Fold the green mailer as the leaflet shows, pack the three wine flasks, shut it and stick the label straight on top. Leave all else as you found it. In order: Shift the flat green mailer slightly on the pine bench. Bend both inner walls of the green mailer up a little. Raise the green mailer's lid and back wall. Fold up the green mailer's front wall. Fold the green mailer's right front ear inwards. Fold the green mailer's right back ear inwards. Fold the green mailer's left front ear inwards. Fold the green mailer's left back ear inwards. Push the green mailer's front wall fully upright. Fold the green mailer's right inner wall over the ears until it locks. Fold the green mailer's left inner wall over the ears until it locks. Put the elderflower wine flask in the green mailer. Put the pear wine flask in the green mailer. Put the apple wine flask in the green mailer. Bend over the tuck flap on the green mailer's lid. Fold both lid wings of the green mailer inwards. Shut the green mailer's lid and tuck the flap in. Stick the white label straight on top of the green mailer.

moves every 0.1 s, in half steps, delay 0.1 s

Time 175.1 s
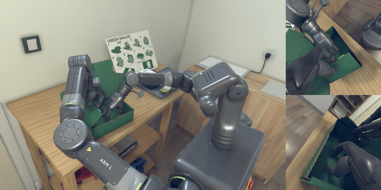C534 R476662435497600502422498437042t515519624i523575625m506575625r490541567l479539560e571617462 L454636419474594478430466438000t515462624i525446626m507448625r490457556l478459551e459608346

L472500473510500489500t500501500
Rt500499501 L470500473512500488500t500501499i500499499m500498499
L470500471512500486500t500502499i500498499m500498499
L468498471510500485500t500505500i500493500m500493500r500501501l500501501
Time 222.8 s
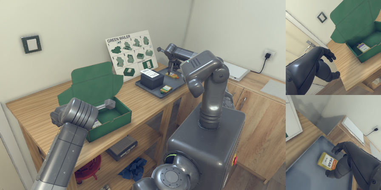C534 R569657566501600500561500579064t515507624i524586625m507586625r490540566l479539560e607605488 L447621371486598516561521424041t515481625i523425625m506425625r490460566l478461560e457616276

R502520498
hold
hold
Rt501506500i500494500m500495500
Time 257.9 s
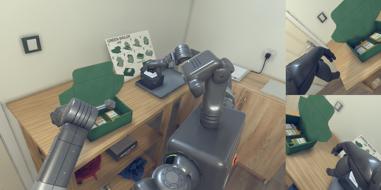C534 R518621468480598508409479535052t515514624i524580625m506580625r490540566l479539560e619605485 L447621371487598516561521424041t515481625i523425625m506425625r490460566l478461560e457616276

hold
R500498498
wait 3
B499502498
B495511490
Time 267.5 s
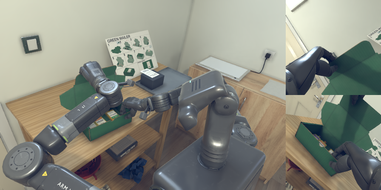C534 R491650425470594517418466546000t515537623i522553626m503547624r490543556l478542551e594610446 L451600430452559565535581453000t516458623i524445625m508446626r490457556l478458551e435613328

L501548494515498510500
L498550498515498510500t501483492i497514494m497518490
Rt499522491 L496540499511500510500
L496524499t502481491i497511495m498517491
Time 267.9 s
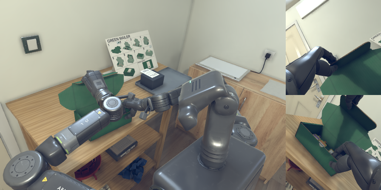C534 R491651425470594517418466546000t515537623i522553625m503547624r490543556l478542551e594610446 L452607429447546572527589464000t516459623i524446625m506447625r490457556l478458551e434621326

Lt502478490i497509496m499515492
hold
hold
L494522499506498503500t502483493i499507498m500511495
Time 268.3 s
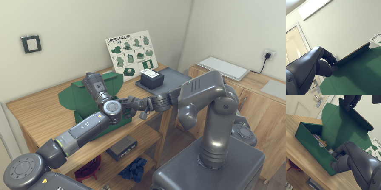C534 R491650425470594517418466546000t514537624i522553625m503547624r490543556l478542551e594610446 L452608429447544572526590465000t515460623i523447624m505447625r490457556l478458551e433623325

Rt498521491m502491494 L494538501511498508500t502486495i499505498m501509496
L491546503511500508500t502489497i499504499m501508497e501532494
L489546506509500506500t500491497i499503499
Rm499493496 L489546508505500505500t499492497m499510496
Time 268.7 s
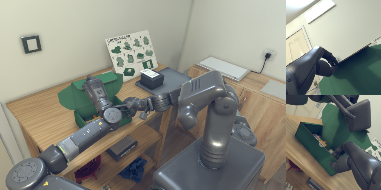C534 R491650425470594517418466546000t515537624i522553625m507547624r490543556l478542551e594610446 L451613430444533576520594473002t517461624i524445626m507444626r490457556l478458551e434628324

L488548510502500502500t499493497m499511495
L488542510500500500500t499493498i499506498
L488538510t500491497m499513495
L493528507
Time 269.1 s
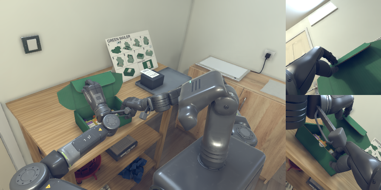C534 R491650425470594517418466546000t515537623i522553625m506548624r490543556l478542551e594610446 L449618432443527577516596479010t516464625i524441627m507437628r490457556l478458551e434633324

L495520503t500491497r500500501l500500501
Lm499516494l501501501
hold
hold
R502498498t498511496i500492497m500496498 L510506489t500496499i499503499m499511496r500501501l500500501e498492498
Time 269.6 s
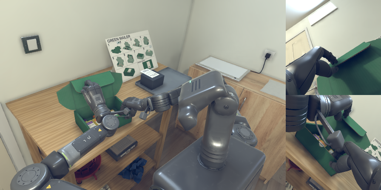C534 R491650425470594517418466546000t515537624i522553625m506548624r490543556l478542551e594610446 L448619432443527577516596479011t516464625i525441627m507436629r490457557l478459552e435634324

Rt501500500i500499500m500499500 L520492477t499516502i502483502m500490500r500502504l501501503
Rt500499500i499501500m500501500 L523476473491500494500t499539500i502464500m500467498r500503505l501503504
R502496498t499499500i499501500m500502500 L520462477491500492500t500544498i501459498m500462497r500501506l500501505
R505490497t499499500i499502500m500503500 L515454482491500492500t500532496i497469495m498470496l500500504
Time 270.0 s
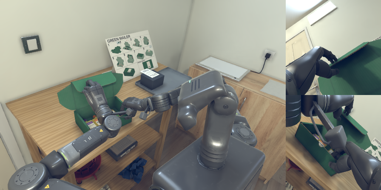C534 R491651425470594517418466546002t516535624i522554626m506548624r490543556l478542551e594610446 L452617428443530576518595476041t515480627i526424629m508424629r490459560l479460555e434632323

R507482495t499498500i500503500m500503500 L512456486493500495500i497486497m499485497r500499503e495466503
R511462492t500492500i500510499m500514500r500500503l500499503 L518466477496500497500m499494499r500500502l500500502e498472502
R518444489t500487500i501517499m500515500r500499503 L528478464e497486495
R527434494503500505500t500483500i502522498m500521500r500498507l501498506 L530484450498502500500e496492487
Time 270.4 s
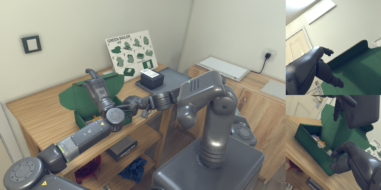C534 R492647425470594517418466546010t515532624i521559626m506555625r490543556l478542551e595608446 L455609425444536575521593471096t515512623i524394624m506394625r490459565l479461559e433626324

R534434505507500509500t500482501i502518500m500520501r500499504l500499504 L524492441496502499500e490494474
R538446526513502518500t500482500i501515500m500520500r500500504l500500503 L495506430490508496500e479498432
R542460543518502527500t500482500i501513501m500518500r500500502l500500502 L466522422485514495500e469500381
R542470551519502531500t500482499i500514500m500517500r500500502 L449534417483516495500e474498350
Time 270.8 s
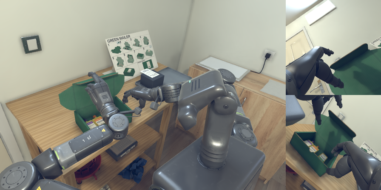C534 R499633427463590522422457544057t515511625i523583625m506581625r490541562l478540557e605603444 L459608412447539575521592467096t515512623i523396625m506393625r490459566l478461559e430624316

R542472555521502532500t500483498i500514500m500517500r500500502 L444536420485516493500e489496342
R536480563521502532500i500510500m500514500l500500501 L433544440486516496500e506500353
R525490571519502531500m500509500r500499501 L426550472490514496500e512506387
R501510583516498525500i500504499r500499501 L419554501494512499500e513512431
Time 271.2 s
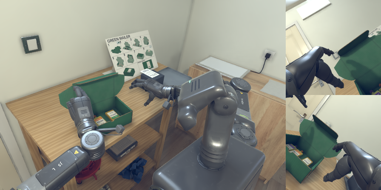C534 R507626440444574536435433537096t515490623i524601625m506602625r490541565l478540558e625612440 L446617396458550576520587454096t515512623i523396625m506393625r490459566l478461559e427624283

R477530590513494518500l501499501 L417556523498512500500e507518467
R461542589512494516500i500503499 L418556533500512500500
R456544586510494514500 L418556533500512502500
R452538583510494512500 L421550538500510502500
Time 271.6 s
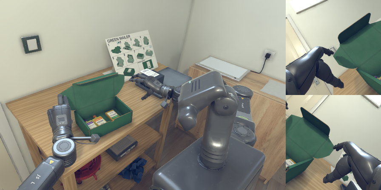C534 R503632459432560541446420527096t515488623i524605624m506606625r490540566l479539560e628621439 L428629400465552578516585450096t515512623i523396625m506393625r490459566l478461559e429628274

R446534580509494509500e445546515 L426544547500508500500
R434522572505496507500e428536519 L439526565500506500500
R425508561e418526517 L452510573
R450500534e443516511 L474500550
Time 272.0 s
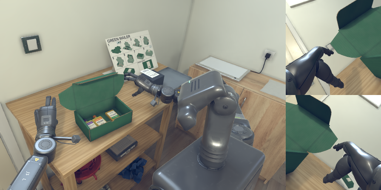C534 R491639477426554541450416520096t515488623i524606624m506606625r490540566l479539560e616630443 L412639411470552580512585449096t515512623i523396625m506393625r490459566l478461559e429635282

Re479504503 L493494517
R503492496
hold
hold
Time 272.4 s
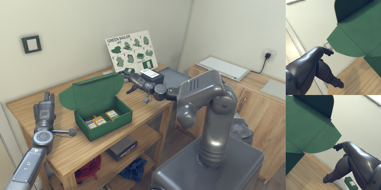C534 R484639482426553541450415520096t515488623i524606624m506606625r490540566l479539560e609632444 L409639418470552580512585449096t515512623i523396625m506393625r490459566l478461559e429636288

hold
R498500500 L502500502
R500498500 L502500502
R500498500
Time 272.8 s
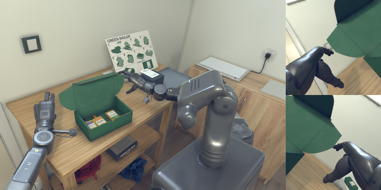C534 R484640482426553542450416520096t515488623i524606624m506606625r490540566l479539560e609632444 L409640418470552580512585449096t515512623i523396625m506393625r490459566l478461559e429636289

hold
hold
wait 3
R493496493 L507496507
R485496490 L514496516500502500500
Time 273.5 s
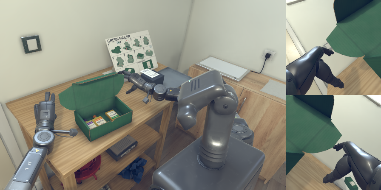C534 R484640482426553542450415520096t515488623i524606624m506606625r490540566l479539560e609632444 L409640418470552580512585449096t515512623i523396625m506393625r490459566l478461559e429636289

R482496487502502500500 L517496523
R486498488 L517498521498502500500
R495496483 L517496507
R505496483502500500500 L515496492500500502500
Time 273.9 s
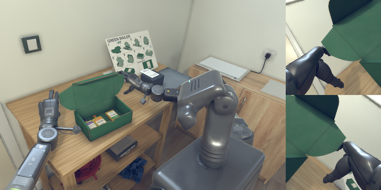C534 R480640480427553543451415520096t515488623i524606624m506606625r490540566l479539560e605632444 L412640423471553580511585448096t515512623i523396625m506393625r490459566l478461559e428636293

R507496481502500498500 L518498487499500504500e497492491
R507498479503500496500 L520498489i501498499
R507498479505500497500 L520498491497500504500
R506498477 L524498492497500506500i501497499
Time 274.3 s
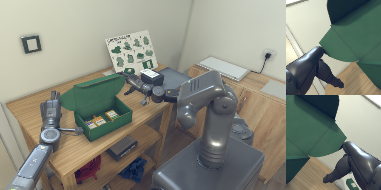C534 R482640477427553543450415520096t515488623i523606624m506606625r490540566l479539560e607632444 L414640421470553580511585448096t515512623i523396625m506393625r490459566l478461559e428635291

R502500472507502497500i501500500 L528498490497498508500
R501500466507504495500e495484503 L534500493497494508500i501495498
R500500464507508493500 L535500496495492507500
R497500467509512491500 L533502497494490509500
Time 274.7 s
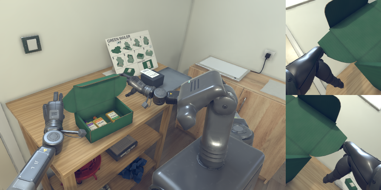C534 R484639473427552545450415518096t515488623i523605624m506606625r490540566l479539560e609631444 L418639418468552579509585448096t515512623i524394624m506393625r490459566l478461559e428634289

R493502468509514491500i501500500 L530504501494484509500i500497499
R489502468507518493500 L533502507494480509500
R486498471509526493500 L531498511494474511500
R485492479509532491500 L526494512492468511500e501492559
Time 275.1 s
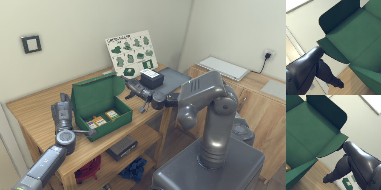C534 R483640467434553554449416519096t515488623i524606624m506606625r490540566l479539560e606629445 L424639418458552574510584446096t515512623i524393624m506393625r490459566l478461559e428633292

R484490485509536491500 L518490513492466511500e505492568
R484488487509534491500 L514488512494466511500e509498568
R491492491507522493500i500501500 L511494506497478508500i500501500
L506496501
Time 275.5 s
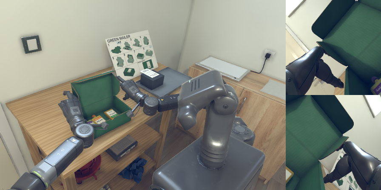C534 R480638465452552571450418526096t515488623i524606624m506606625r490540566l479539560e592628446 L427638420438552559517582446096t515512623i524392623m506393625r490459566l478461559e429632305

Li500501500
hold
hold
Ri500501499
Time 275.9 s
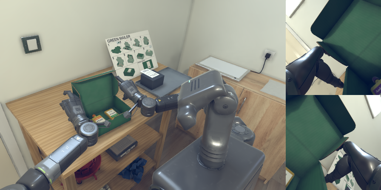C534 R480638464455551573450418527096t515488623i524605625m506606625r490540566l479539560e590628446 L427638420436551557518582446096t515512623i524394624m506393625r490459566l478461559e429632307

hold
Ri499502499
Ri500504498
R500498498i500506498
hold
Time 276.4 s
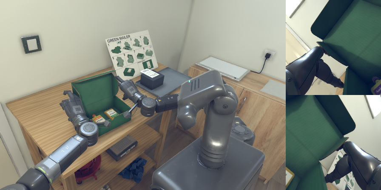C534 R480638464455551573450418527096t515488623i523602625m506606625r490540566l479539560e590628446 L427638420436551557518582446096t515512623i524394624m506393625r490459566l478461559e429632307

Ri500506498
Li500501500
Li500502501
Ri501500500 Li500503501
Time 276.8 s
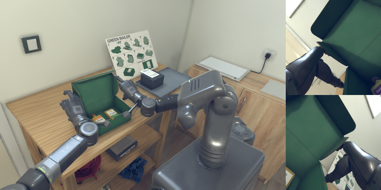C534 R480638464455551573450418527096t515488623i523608623m506606625r490540566l479539560e590628446 L427638420436551557518582446096t515512623i523395624m506393625r490459566l478461559e429632307

Li500504501
Ri501499500
Li501503501
Ri501500500 Li501504501
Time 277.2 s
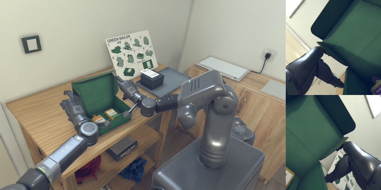C534 R480638464456551573450418527096t515488623i523606624m506606625r490540566l479539560e590628446 L427638420436551557517582446096t515512623i523399625m506393625r490459566l478461559e429632307

hold
Ri501500500
Li500503501
hold
hold
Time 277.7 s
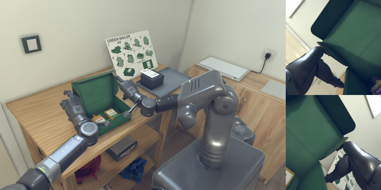C534 R480638464455551573450418527096t515488623i524606624m506606625r490540566l479539560e590628446 L427638420436551557518582446096t515512623i524403626m506393625r490459566l478461559e429632307

Li500499500
Li500498499
Li500497499
hold
Ri501500500 Li499499500
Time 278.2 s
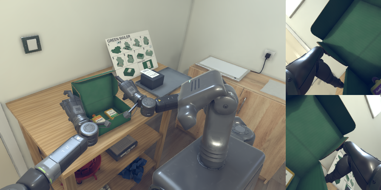C534 R480638464455551573450418527096t515488623i524606624m506606625r490540566l479539560e590628446 L427638420436551557517582446096t515512623i523403626m506393625r490459566l478461559e429632307

Ri501499500
Ri501498500
Ri501497501 Li500499500
Ri500497501
Ri500497501 Li501499500
Ri500496501
Ri500496501
Li500499499
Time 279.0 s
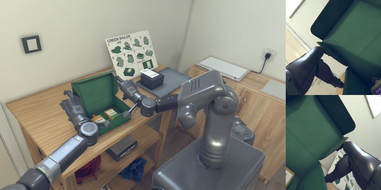C534 R480638464455551573450418527096t515488623i523600626m506606625r490540566l479539560e590628446 L427638420436551557517582446096t515512623i523401626m506393625r490459566l478461559e429632307

hold
Li500498499
R499496496i500499500 L504498503
R497496495 L508496503i501499500
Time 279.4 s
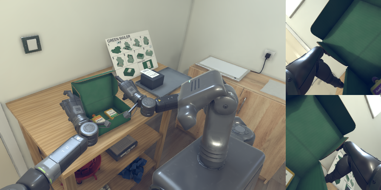C534 R480638464455551573450418527096t515488623i523597626m506606625r490540566l479539560e590628446 L427638420436551557518582446096t515512623i523401626m506393625r490459566l478461559e429632307

R497496495 L508496503i501501500
R497496495 L508496503
R497496493 Li501502501
Ri502501500 L508498501
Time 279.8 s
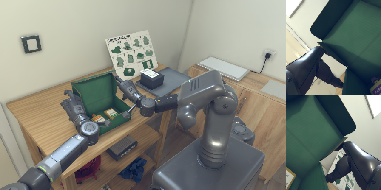C534 R479638464456551573450418527096t515488623i522595626m506606625r490540566l479539560e589629446 L428638421436551557518582446096t515512623i522402626m506393625r490459566l478461559e429632308

R502496486 L515498494i502501501
R510496477 L520500487498500502500
R512498474 L523500483i503501500
R512498474i503502500 L523500481i503500500
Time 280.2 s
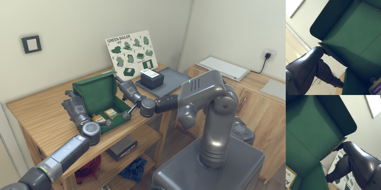C534 R480638462456551574450418527096t515488623i522595627m506606625r490540566l479539560e589629446 L430638420435551557518582446096t515512623i522402627m506393625r490459566l478461559e429633308

R512498474i504502500 L525502484i503498499
R513500472 L525502484i503497499
R513502472i504502499 L525504484i504497499
R513506472i505502499 L525504484
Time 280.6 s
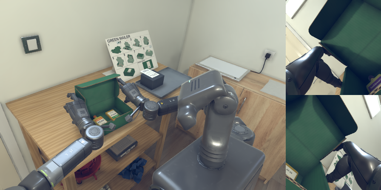C534 R483638458456551574450418528096t515488623i521596627m506606625r490540566l479539560e591630446 L433638416435551556518582446096t515512623i522403626m506393625r490459566l478461559e429634306

R513506472 L527504484
R512506474i505500501 L525506484498504502500i505499500
R512508478503484496500 L521508485496516501500
R511510482503468496500i506499500 L516510486495530503500i505501500
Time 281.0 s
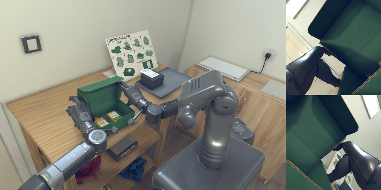C534 R487639454456551574451417528096t515488623i521598626m506606625r490540566l479539560e592632445 L436639412436551557519583447096t515512623i522401626m506393625r490459566l478461559e429635304

R511512484501462494500i507501499 L516512486493536503500i506501500
R507512483499460492500i507503499 L518512489492540501500i506502501
R503510482499458492500i507503500 L517512493492542501500
R501510482500458490500i508502500 L517514495492540501500i507503501
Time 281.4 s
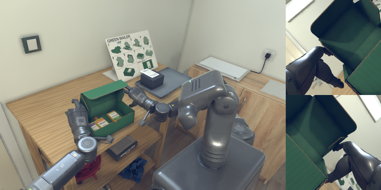C534 R489641452442552562444419516096t515488623i520596626m506606625r490540566l479539560e606630445 L438641409450553569506581442096t515512623i521400626m506393625r490459566l478461559e428633291

R501514482500460490500i509505499 L515516496490538500500i508503500
R499516480500462490500i509505498 L515518496489536502500
R500520474500472490500i511505499 L521520495489526502500i509500500
R501520470498484489500 L526522492490514500500i509502501
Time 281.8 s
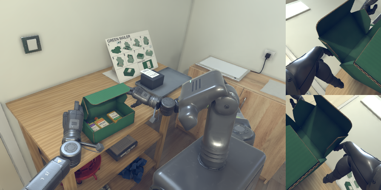C534 R491643451430555546439421503096t515488623i518599626m506607625r490540566l479539560e616629443 L439643408468556577492579439096t515512623i520403626m506393625r490459566l478461559e428631281

R501522470498490489500i514501500 L525524494490508500500
R498524473500492488500i514502499 L523526496489504502500i510501501
R495518479i515503499 L518520501489504502500i510497500
Ri515504499 Li511492498
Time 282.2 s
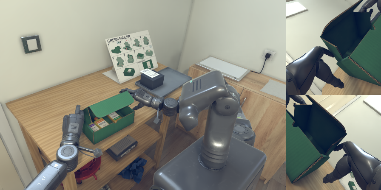C534 R493646449431559542436423503096t515488623i519597626m506607625r490540566l479539560e619629442 L440646405471559576491577437095t515512623i520411628m506393625r490459566l478461559e429631278

Ri515506498 Li512489497
Ri515506498 Li513487496
Ri516506498 L517508507i514486496
Ri517505498
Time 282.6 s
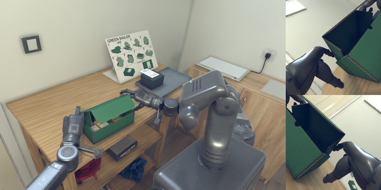C534 R494647449431559542436423503096t515488623i521596626m506607625r490540566l479539560e619628442 L440647404471560575491576436096t515512623i521409627m506393625r490459566l478461559e429631278

Li514487497
hold
Ri516504498
hold
R487510478i515504499
Ri515503499 Li514487496
Li514486496
